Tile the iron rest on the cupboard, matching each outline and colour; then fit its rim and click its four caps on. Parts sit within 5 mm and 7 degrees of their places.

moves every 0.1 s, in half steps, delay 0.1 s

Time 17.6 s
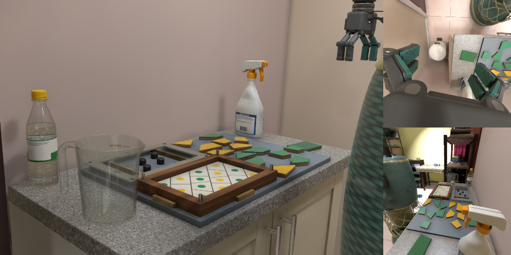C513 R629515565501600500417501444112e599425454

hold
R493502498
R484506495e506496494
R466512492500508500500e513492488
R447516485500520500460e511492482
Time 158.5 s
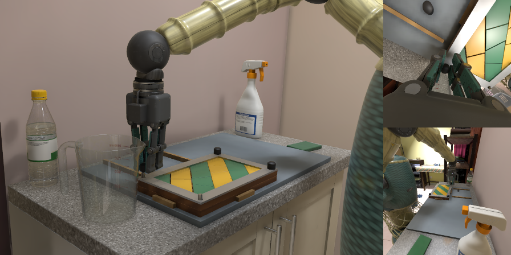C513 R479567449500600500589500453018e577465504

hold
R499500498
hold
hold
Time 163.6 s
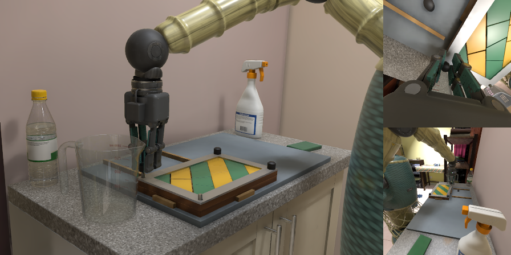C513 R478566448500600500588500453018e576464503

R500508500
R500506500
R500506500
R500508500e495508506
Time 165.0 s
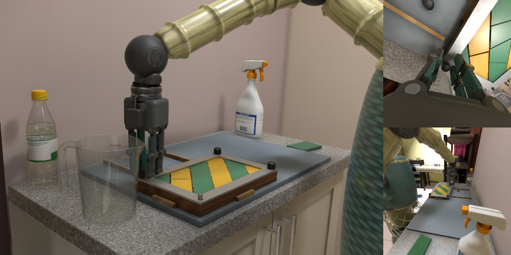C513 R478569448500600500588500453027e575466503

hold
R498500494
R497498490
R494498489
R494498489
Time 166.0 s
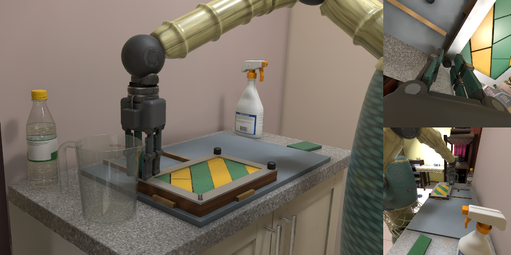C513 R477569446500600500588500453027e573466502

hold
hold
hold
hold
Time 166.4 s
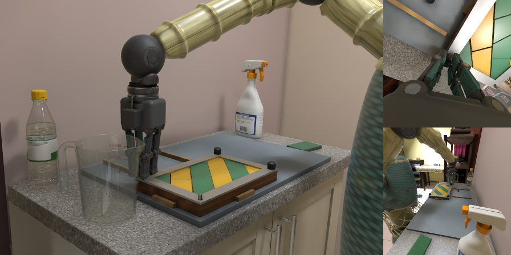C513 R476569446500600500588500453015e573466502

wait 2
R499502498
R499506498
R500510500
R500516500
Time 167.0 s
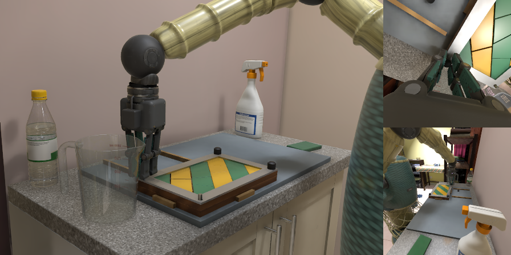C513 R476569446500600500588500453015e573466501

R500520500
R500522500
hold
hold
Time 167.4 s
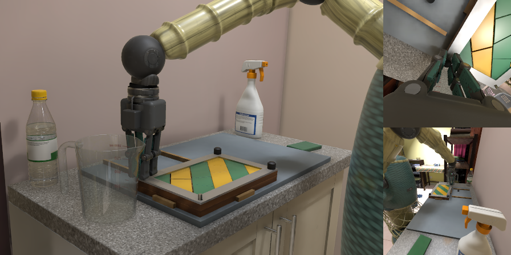C513 R476569446500600500588501453015e573466501

R500514500
R500508500
R500502500
R500498500
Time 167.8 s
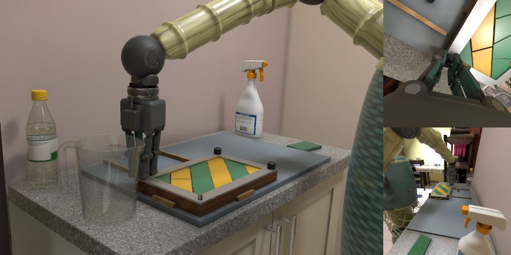C513 R476569446500600500588500453015e573466501

R500496500
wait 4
R500492500
hold
hold
hold
R499494498499500498519
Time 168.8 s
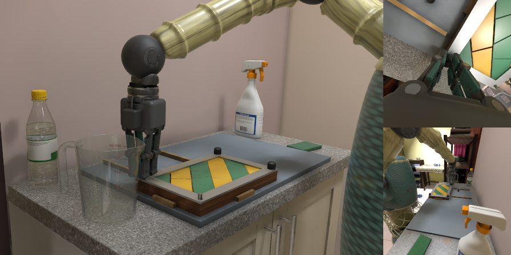C513 R476569446500600500588500453015e573465501

hold
R500496500500500500500
R502502499
R502494499e503502503
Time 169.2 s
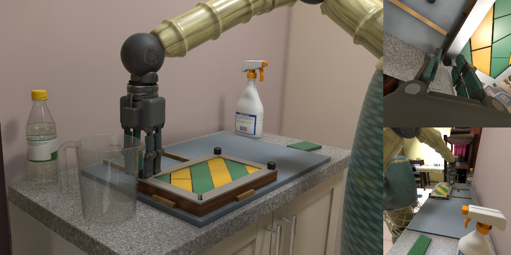C513 R476568446500600500588500453034e574465501

R500476500e507496502
R499470509500504500500e511492503
R500478525500508500500e515494508
R497490551500512500500e519500519
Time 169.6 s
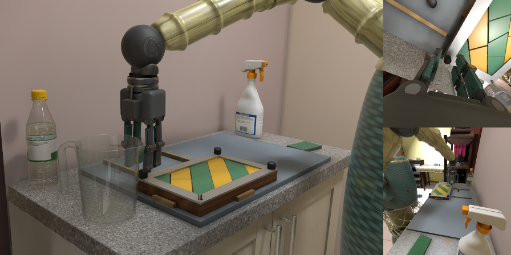C513 R476564447500600500587500451034e575464502

R495496577500514500500e522506529
R494498592500514500500e525510534
R494500594500512500500e525514534
R495506583500512500500e518514530
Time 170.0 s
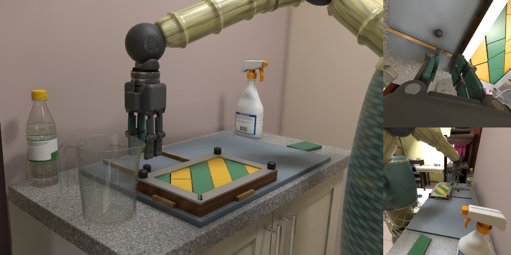C513 R475563464500600500582500443034e580465507

R496518566500514500500e509514522
R496526541502512499500e501512510
R499528517502508499500
R501524502
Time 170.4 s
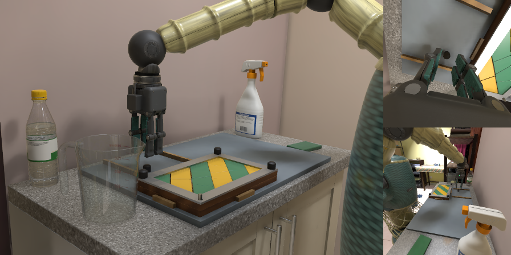C513 R474567477500600500577500436034e583469513

R500518500500502500500
R500510500
R500504500
hold
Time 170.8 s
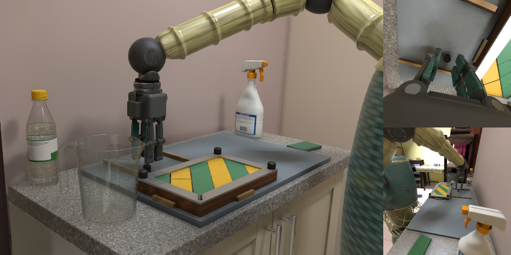C513 R475570477500600500576500435034e582470513

R499500498
hold
hold
R500500500
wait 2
R500502500
R500504500
hold
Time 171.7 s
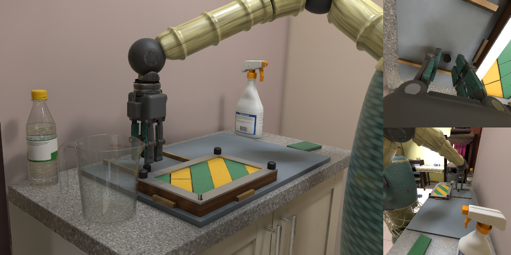C513 R474571477500600500576500435034e581470513

hold
hold
R502508499
R502518499
R500524500
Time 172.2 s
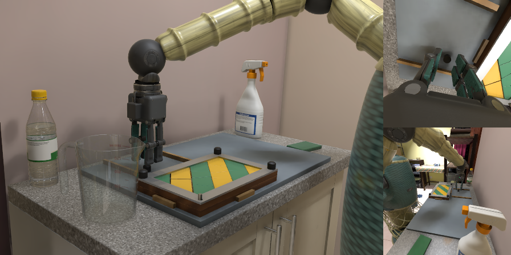C513 R475572477500600500576500435034e581470513

R500524500
R500516500
hold
hold
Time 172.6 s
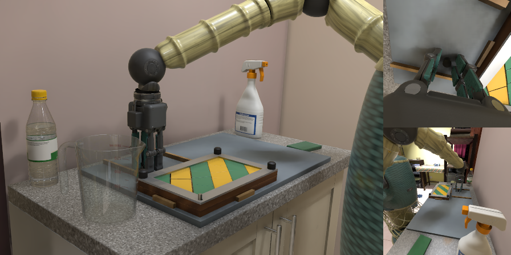C513 R475576477500600500576500435034e580472513

R502498499500500500473
hold
hold
hold
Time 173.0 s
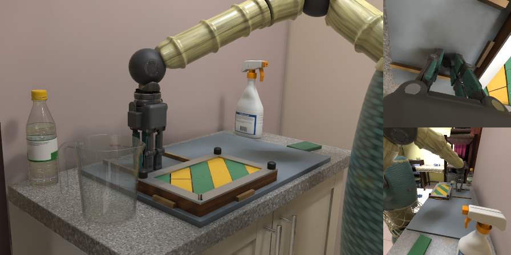C513 R475576477500600500576500435017e580472513

R499498498
R499486498
R500470500e508490499
R503448497e516482497
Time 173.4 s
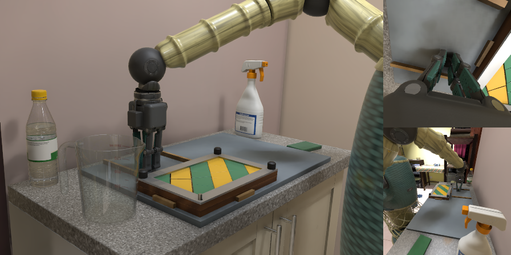C513 R475575477500600500576500435015e580471513

R508434485e520472491
R522446457e520464483
R537468432e516462478
R547488416e513464475
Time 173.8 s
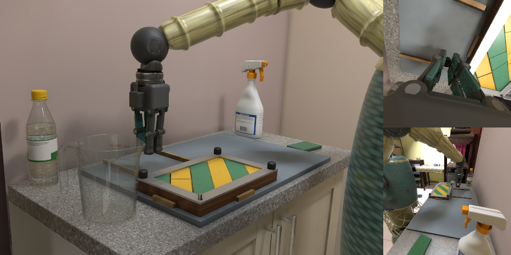C513 R477563472500600500576500435015e584465511

R549496411e510466474
R551498410e506470473
R549498411e505470469
R550500413e502472468
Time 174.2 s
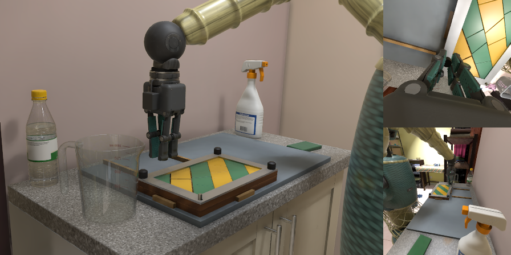C513 R488562453500600500576500435015e587457505

R551500410e500472466
R551498410e499472463
R550500413e498474461
R543502425e497480465
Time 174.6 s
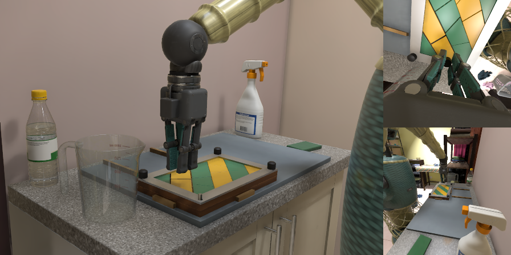C513 R499562434500600500576500435015e587450496

R533502439e495486472
R521508460e492492482
R512514477500500500500e490498488
R505514490
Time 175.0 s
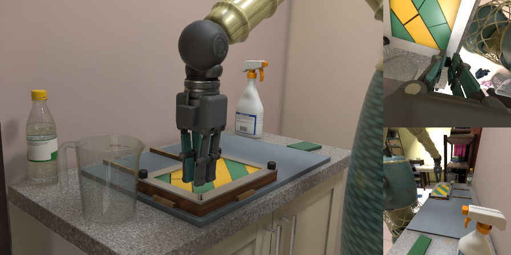C513 R506563421500600500576500435015e586446490

R501512497
R500508500
hold
hold
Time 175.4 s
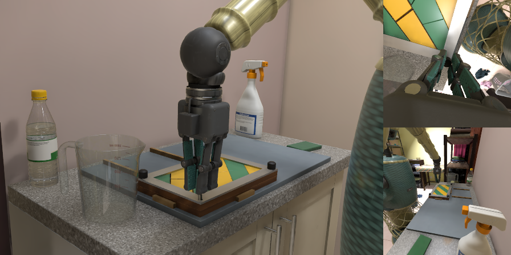C513 R507565419500600500576500435015e585447489

hold
R500502500
R500506500
R500508500
R500506500
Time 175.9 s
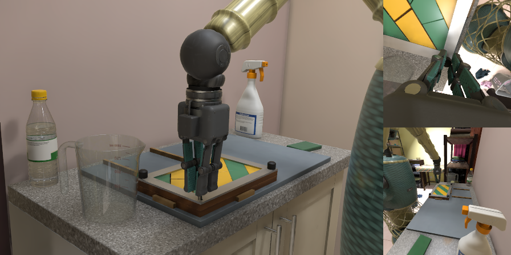C513 R507566419500600500576500435015e584447489

R500506500
R500508500
hold
R500502500
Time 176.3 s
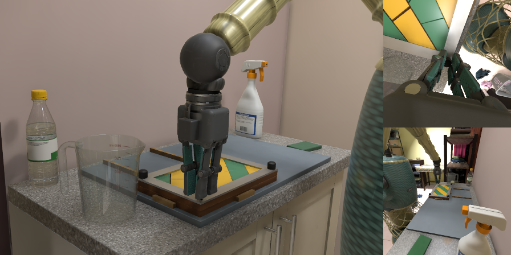C513 R507568419500600500576500435015e583447488

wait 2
R500504500
R500510500
R501514497
R501516497
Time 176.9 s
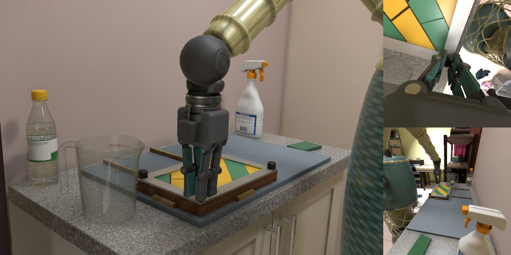C513 R507569419500600500576500435015e583447488

R502520499
R502526499
R502526499
hold
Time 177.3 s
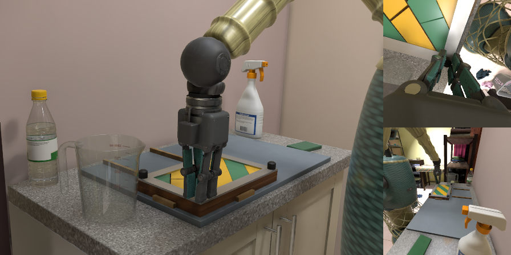C513 R507570419499600500576501435016e583447488

hold
R502514499
R502508499
R502502499
R502496499
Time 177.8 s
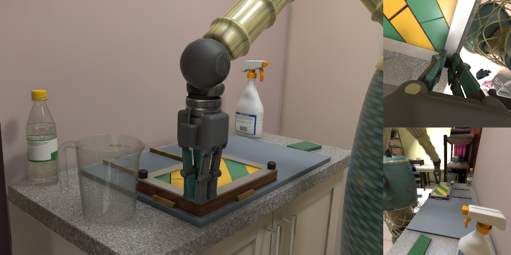C513 R507570419500600500576500435015e583447487

hold
hold
R500500500
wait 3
R500500500500500500510
hold
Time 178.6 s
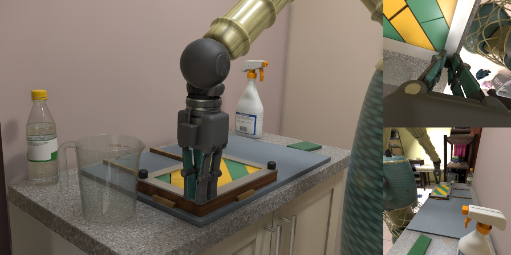C513 R507570419500600500576500435015e583447487

hold
hold
R500498500
R500486500
R500470500
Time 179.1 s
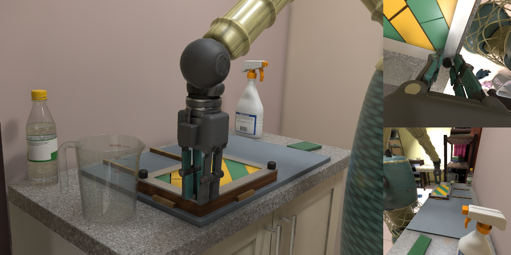C513 R507570419500600500576500435025e583447487

R506452511
R513438527499500498540e549488529
R523436553500500500540e565492546
R533446578500500500540
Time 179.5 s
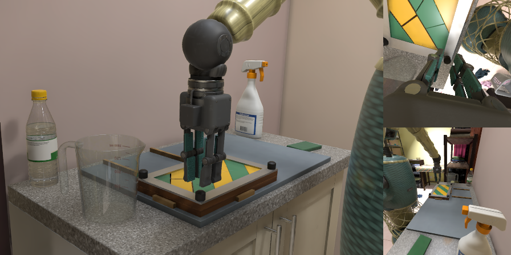C513 R508560422500600500576500435031e590445490

R537452591499500498540
R538454593499500498540
R538452593500500500533e590508558
R538454593e586512552
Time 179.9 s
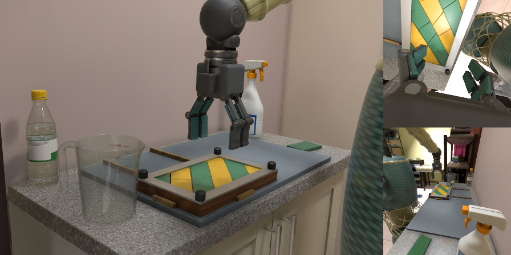C513 R516548441500600500576500435102e608444503

R538454595e586512546
R538454593e584512540
R537454591e580514533
R534458588e574514529
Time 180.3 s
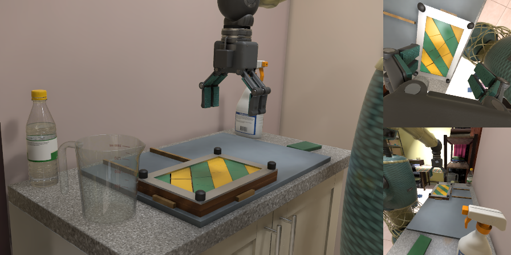C513 R524538461499600499576500435112e628447514

R529466571e557514522
R520476550
R508486527
R502494512
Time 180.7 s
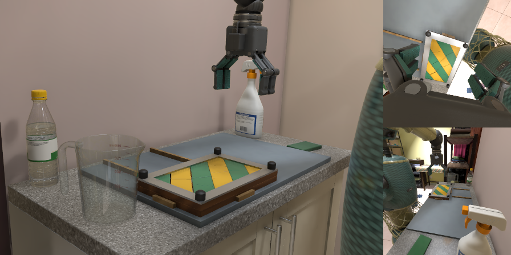C513 R531530476499600499576500435112e642450519

R501498502
hold
hold
hold
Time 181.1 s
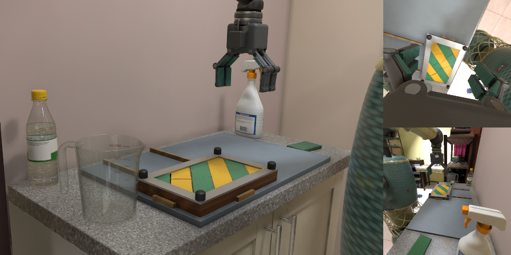C513 R531529478500600500576500435112e643450519

hold
hold
hold
hold
